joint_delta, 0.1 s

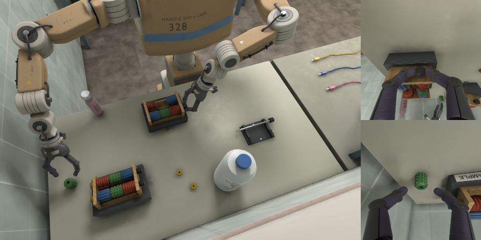R joints 101 76 -124 74 -36 0 15, 464 -647 75, 53 -13 -84, 25 97 0, 56, tips 0 -37 146, 0 36 147. L joints 93 -5 -107 91 -46 0 5, 328 -104 77, 0 -46 -89, 100 -1 0, 15, tips 0 15 145, 0 -16 146. Torso joints 538. Base. Camera 766 -277 882, -42 14 -90, 32 95 0

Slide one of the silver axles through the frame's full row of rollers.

R500500500500500500500501t500500500i500500500 L497494500494501499500486t500469481i500545469 B500500500
